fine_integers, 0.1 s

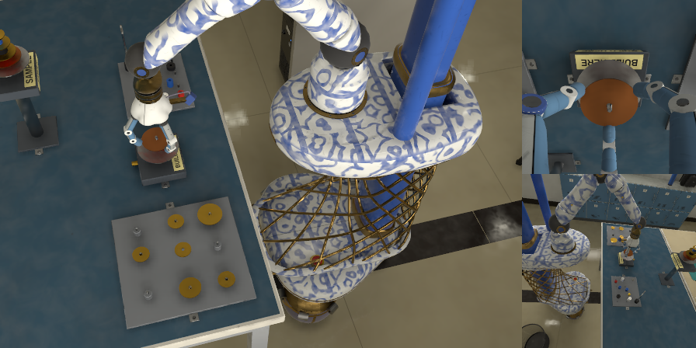R 510 15 895, 0 0 -100, 49 87 0, 66, tips 0 -41 147, 36 21 147, -36 21 147. Base. Camera 525 939 2028, -17 -55 -82, -97 25 3
50953,1507,89518,7931,30372,61,6647,0,-4078,14662,3563,2063,14675,-3620,2082,14669,0,0,0

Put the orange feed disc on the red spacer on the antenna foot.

50973,1517,88288,7933,30364,63,5152,0,-3682,14601,3089,1718,14605,-3184,1846,14577,-3,18,3
